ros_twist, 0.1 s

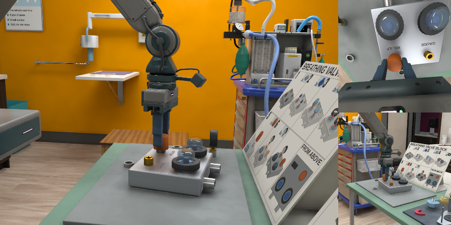R 564 10 81, 0 0 -100, -22 -98 0, 34. Base. Camera 642 -716 290, -8 98 -20, 100 9 3

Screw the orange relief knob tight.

twist: {linear: {x: 0.000, y: 0.000, z: 0.000}, angular: {x: 0.01, y: 0.00, z: -2.04}}
gripper: {position: 0.029}
cmd_vel: {linear: {x: 0.000, y: 0.000}, angular: {z: 0.00}}
